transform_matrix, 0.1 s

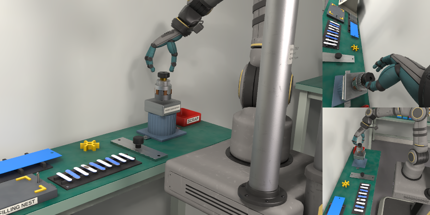R 469 -77 1004, -1 -1 -100, 68 73 -1, 41, tips 13 12 105, 20 66 106, 5 66 105. Base. Camera -483 821 1264, 70 -66 -28, -68 -73 3
matrix: -0.733 0.680 -0.014 0.469 0.680 0.733 -0.006 -0.077 0.006 -0.014 -1.000 1.004; gripper: 0.041; thumb: 0.013 0.012 0.105; index: 0.020 0.066 0.106; middle: 0.005 0.066 0.105
base: 0.000 0.000 0.000

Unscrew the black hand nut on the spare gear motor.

matrix: -0.236 0.972 -0.011 0.470 0.972 0.236 -0.005 -0.078 -0.003 -0.012 -1.000 1.004; index: 0.020 0.067 0.105
